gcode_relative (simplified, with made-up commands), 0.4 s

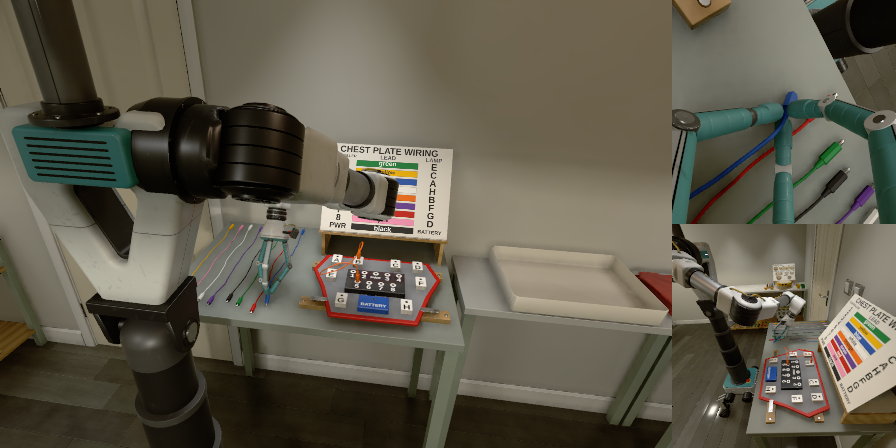R 411 -57 886, -50 1 -87, -41 88 25, 4, tips 0 -7 200, 9 5 201, -7 3 200. Base. Camera -415 -365 1549, 88 12 -46, 14 -99 2

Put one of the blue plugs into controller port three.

G91 G1 X0.1 Y-0.5 Z8.6 A0.0 B0.0 C0.0 S0.0
M100 (thumb) 0.0 1.7 -0.2
M100 (index) -2.9 -1.4 -1.2
M100 (middle) 2.7 1.4 -0.7
